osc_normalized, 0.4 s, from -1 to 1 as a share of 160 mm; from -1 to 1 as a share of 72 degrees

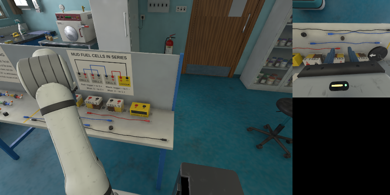R 474 -466 971, 4 -6 -100, 100 9 4, 42. Base. Head -80 37. Camera -61 65 1458, 14 -79 -60, -98 -17 0

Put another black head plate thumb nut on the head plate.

[0.062, -0.095, -0.517, 0.036, 0.013, -0.081, 0.23, 0.000, 0.000, 0.000, 0.000, 0.000]
